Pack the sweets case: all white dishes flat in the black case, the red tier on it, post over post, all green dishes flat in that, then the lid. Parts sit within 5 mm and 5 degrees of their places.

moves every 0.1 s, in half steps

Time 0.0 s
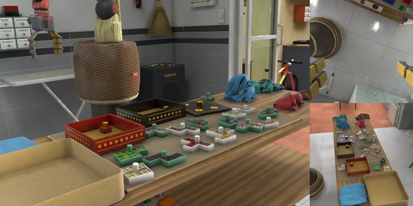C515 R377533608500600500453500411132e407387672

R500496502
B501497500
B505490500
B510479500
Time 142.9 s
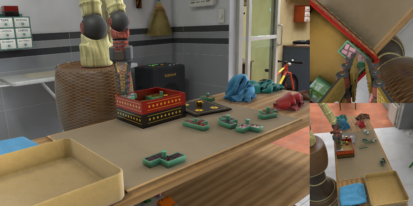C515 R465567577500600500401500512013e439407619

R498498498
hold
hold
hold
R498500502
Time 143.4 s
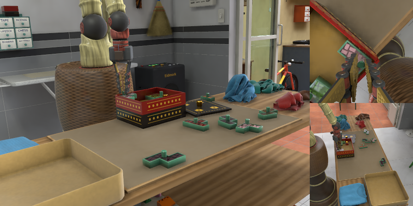C515 R465568577500600500401500512013e439407619

R498506502
R498512502
R498514502
R498514502
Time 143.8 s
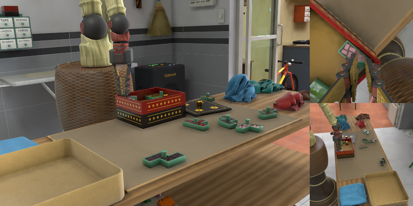C515 R465571577500600500401500512013e441408616

R498514500
R498512500
R498510500
R496506503
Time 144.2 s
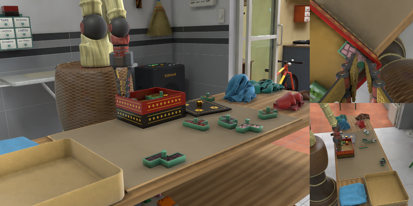C515 R465574577500600500401500512013e442410614

R496504503
hold
hold
R500500500500500500510
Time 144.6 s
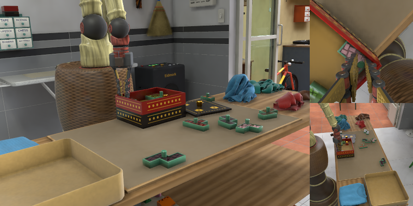C515 R465574577500600500401500512013e443410613

R500500500500500500506
hold
hold
hold
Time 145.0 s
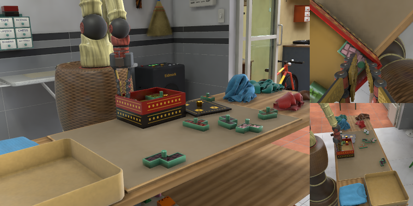C515 R465574577500600500401500512019e443411613

hold
hold
R498496500
hold
hold
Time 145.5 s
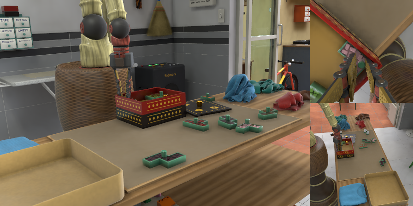C515 R465574577500600500401500512019e443411613

R498484500
R498470500500500500508
R500458498
R500456492
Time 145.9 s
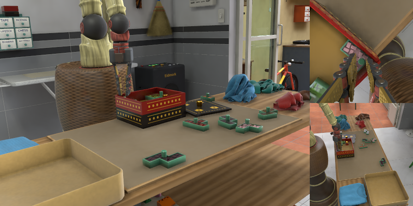C515 R465569576500600500401500512019e441408617

R508468470500498500500
R518486446500496500500
R530498413500494500500
R538498389500492500500
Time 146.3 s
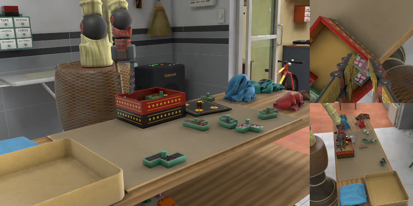C515 R470566563500600500400500509027e442408613

R541498372500490500500
R542498368500490500500
R542498368498490500500
R544496367498490498500
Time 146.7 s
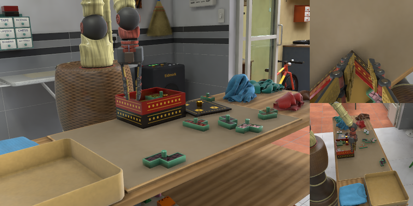C515 R479566536500600501400500502027e449415596

R544496367498490498500
R544496367496490499500
R544498369496490499500
R544498369498490498500
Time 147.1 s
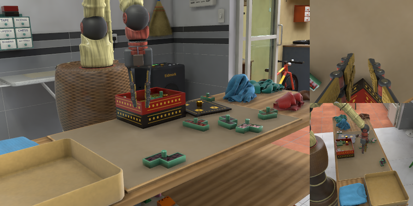C515 R489566508500600501400500495027e455425579

R544504369498490498500
R544512369496490499500
R543532374496490499500
R542546378496492499500
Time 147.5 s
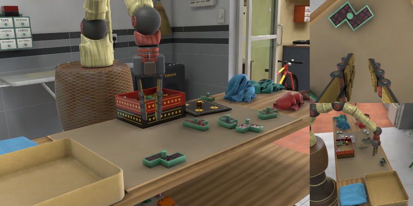C515 R498571481500600501401500488027e461442562

R538556389498492498500
R536550399496492499500
R527534426496494499500
R518516454
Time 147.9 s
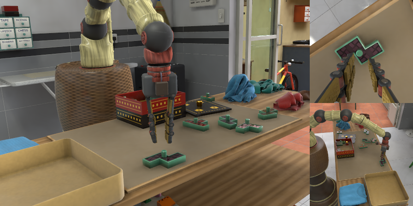C515 R504580461500600502401500483027e466465549

R506500480
hold
hold
hold
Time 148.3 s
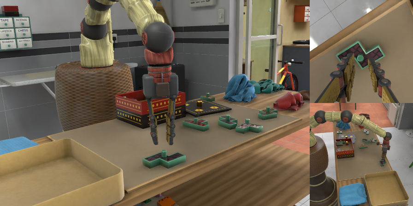C515 R505580460500600500401500483027e466467547

R500498502
hold
hold
R501494504
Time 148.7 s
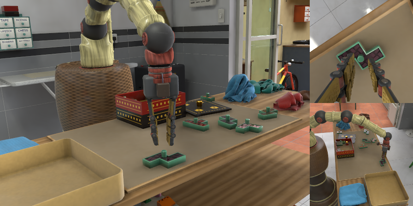C515 R505581460500600500401500483027e466467547

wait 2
R499496504
hold
R499498504
R498506502500498500500
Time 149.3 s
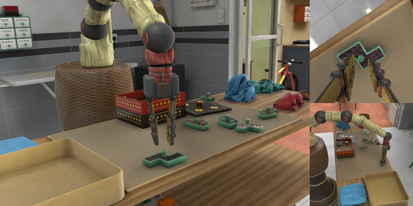C515 R505581460500600500401500483027e466467547

R498518502
R498526502
R498526502
R499524504
